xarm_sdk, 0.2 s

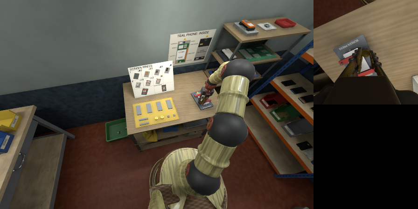R 604 -301 64, 0 0 -100, 19 98 0, 24. Base. Camera 48 178 967, 53 -6 -84, -11 -99 0
arm.set_servo_cartesian([604.3, -301.0, 64.2, 180.0, -0.2, 168.9])
arm.set_gripper_position(154)
base.move(0.0, 0.0, 0.0)

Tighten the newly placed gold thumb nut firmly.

arm.set_servo_cartesian([604.3, -299.7, 64.4, 179.9, -0.2, 169.4])
arm.set_gripper_position(220)
base.move(0.2, 0.0, 0.0)
